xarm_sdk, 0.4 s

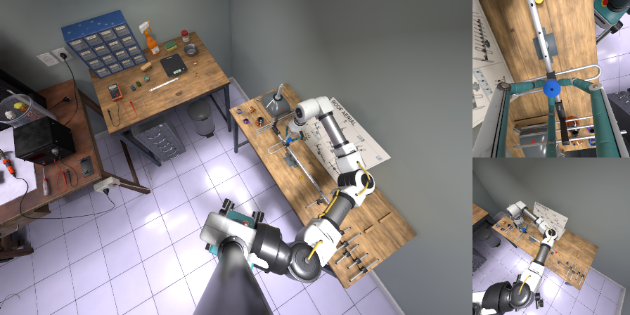R 615 -105 131, 3 -2 -100, -10 99 -2, 31, tips 0 -20 199, 20 11 199, -19 12 199. Base. Camera 72 13 1034, 33 14 -93, 36 -93 0
arm.set_servo_cartesian([615.3, -105.5, 131.3, -179.0, 1.5, -174.2])
arm.set_gripper_position(151)
arm.move_thumb(0.0, -20.3, 198.7)
arm.move_index(19.8, 11.3, 199.3)
arm.move_middle(-19.5, 11.9, 199.0)
base.move(0.0, 0.0, 0.0)

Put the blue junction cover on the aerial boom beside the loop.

arm.set_servo_cartesian([615.5, -105.1, 122.7, -179.1, 1.4, -174.2])
arm.set_gripper_position(79)
arm.move_thumb(0.0, -6.1, 194.6)
arm.move_index(-1.4, -2.2, 191.2)
arm.move_middle(2.1, 0.5, 191.1)
base.move(-0.1, 0.1, 0.0)
